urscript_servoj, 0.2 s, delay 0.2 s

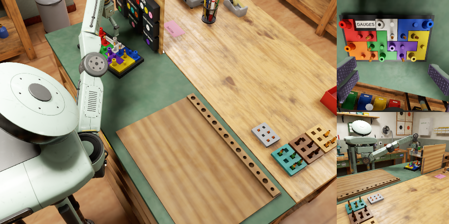R joints -66 119 113 12 -118 -113 36, 553 561 1086, 0 0 -100, 31 -95 0, 120. Torso joints 593. Base. Camera 163 -593 2079, 33 49 -81, 86 -50 4
servoj([-1.1553, 2.0733, 1.9680, 0.2155, -2.0666, -1.9778, 0.6209])
rq_move(0)
set_torso([0.593])
set_base([0.000, 0.000, 0.0000])

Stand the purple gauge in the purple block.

halt
